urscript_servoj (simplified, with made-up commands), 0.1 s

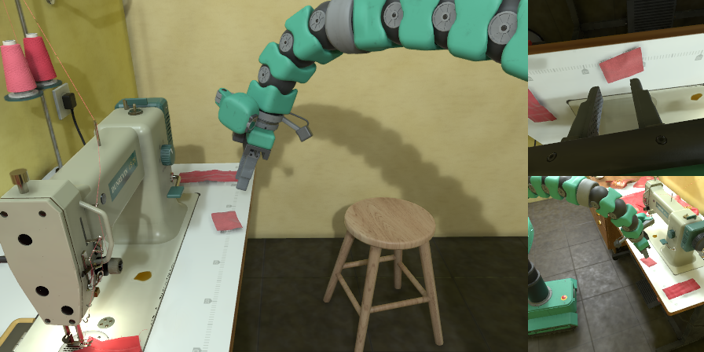R joints 17 22 10 8 10 23 -56, 734 -328 850, 34 11 -93, -29 96 1, 34. Torso joints 242. Camera 513 447 1250, 20 -88 -44, -98 -20 -4
servoj([0.3015, 0.3896, 0.1688, 0.1369, 0.1780, 0.3974, -0.9688])
rq_move(176)
set_torso([0.242])

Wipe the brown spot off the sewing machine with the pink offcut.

servoj([0.2790, 0.4092, 0.1599, 0.1252, 0.2078, 0.3880, -0.9502])
